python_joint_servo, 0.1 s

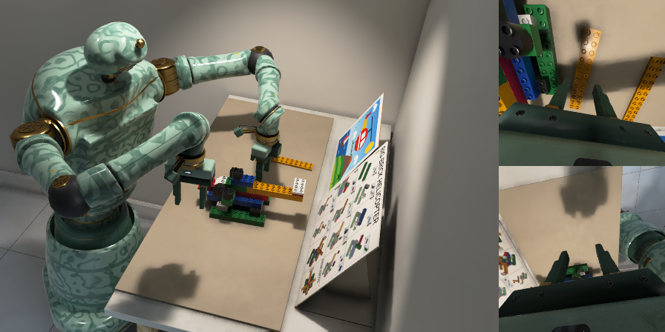R joints 118 28 -76 96 -131 138 84, 527 -119 201, 1 0 -100, -92 -40 -1, 50. L joints 120 52 -102 110 129 -103 99, 518 245 67, 0 0 -100, -16 99 0, 43. Torso joints 169. Base. Camera 1162 -914 1084, -41 69 -60, 83 56 7
right.servo_j([2.059, 0.497, -1.325, 1.675, -2.289, 2.407, 1.469])
right.gripper.move(0.050)
left.servo_j([2.093, 0.904, -1.786, 1.918, 2.246, -1.797, 1.721])
left.gripper.move(0.043)
torso.move(0.169)
base.move(0.000, 0.000, 0.000)

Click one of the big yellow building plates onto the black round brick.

left.servo_j([2.081, 0.903, -1.786, 1.916, 2.232, -1.788, 1.716])
